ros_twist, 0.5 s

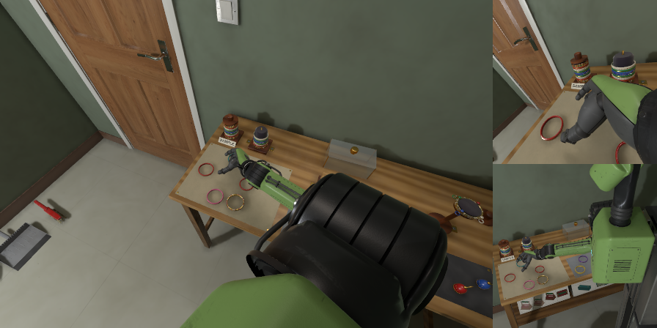R 515 -360 60, 66 39 -64, 50 -86 0, 51, tips 15 1 125, 15 92 125, 7 43 75, -10 40 66. Base. Head -46 54. Camera 101 -53 738, 41 -43 -80, -72 -69 0

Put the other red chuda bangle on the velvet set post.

twist: {linear: {x: 0.021, y: 0.033, z: -0.010}, angular: {x: 0.00, y: -0.01, z: 0.03}}
gripper: {position: 0.051}
thumb: {thumb_x: 0.000, thumb_y: 0.000, thumb_z: 0.000}
index: {index_x: 0.000, index_y: 0.000, index_z: 0.000}
middle: {middle_x: 0.000, middle_y: 0.000, middle_z: 0.000}
ring: {ring_x: 0.000, ring_y: 0.000, ring_z: 0.000}
cmd_vel: {linear: {x: 0.000, y: 0.000}, angular: {z: 0.000}}
head: {pan: 0.00, tilt: 0.00}
